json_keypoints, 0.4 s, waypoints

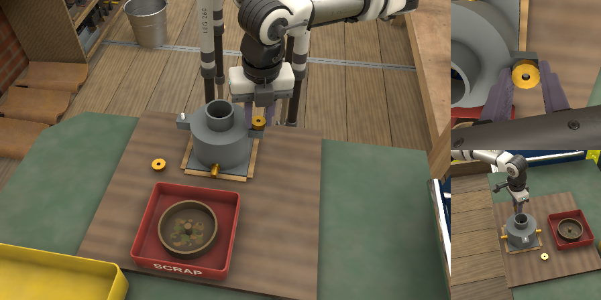R 671 18 127, 0 0 -100, -18 98 0, 29. Camera 1198 7 665, -64 -7 -77, -7 100 -3
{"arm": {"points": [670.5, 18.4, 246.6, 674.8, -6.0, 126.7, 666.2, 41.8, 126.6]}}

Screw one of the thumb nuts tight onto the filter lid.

{"arm": {"points": [670.9, 18.2, 244.6, 653.1, -8.7, 124.8, 688.0, 44.5, 124.5]}}
